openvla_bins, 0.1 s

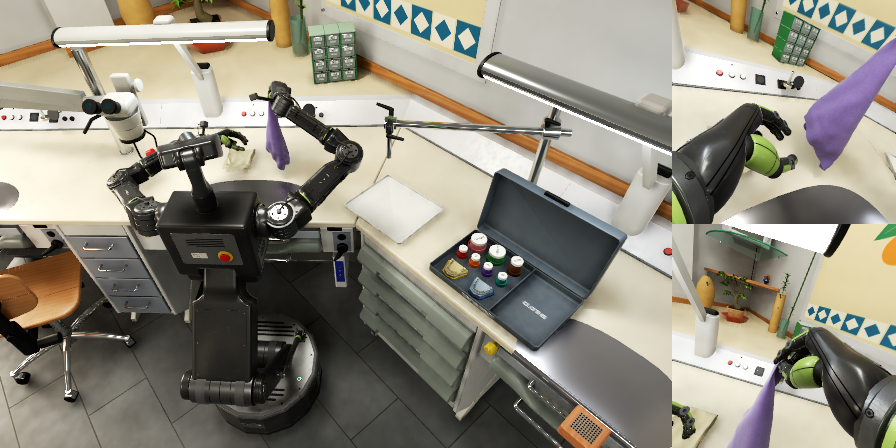R -250 -488 1751, -33 13 94, 11 -98 17, 0, tips 17 54 119, 25 57 126, 5 44 119, -10 43 56, -22 42 51. L -388 -329 1874, 87 39 29, -10 73 -68, 31, tips 15 -24 124, 24 -70 125, 6 -70 125, -10 -40 66, -21 -39 60. Base. Camera 1235, -6 -70 -71

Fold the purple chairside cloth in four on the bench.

128 127 128 127 131 134 0 128 128 128 128 128 128 128 128 128 128 128 128 128 128 128 129 130 127 127 123 124 83 128 128 128 128 128 128 128 128 128 128 128 128 128 128 128 128 128 128
